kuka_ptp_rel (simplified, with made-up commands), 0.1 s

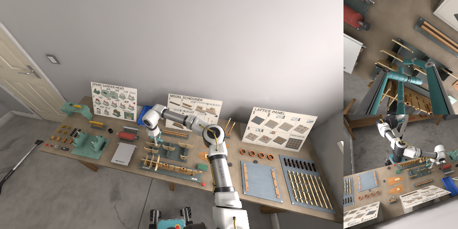R joints 101 8 -105 66 -78 80 -18, 597 85 104, 1 0 -100, -27 -96 0, 41, tips 0 53 154, 12 7 199, -12 7 200. Torso joints 316. Camera 108 -8 1035, 62 -4 -78, -6 -100 0

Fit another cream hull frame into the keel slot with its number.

PTP_REL {A1 -0.68, A2 -0.09, A3 -0.28, A4 -0.13, A5 -0.43, A6 -0.63, A7 0.03}
GRIP(40.7)
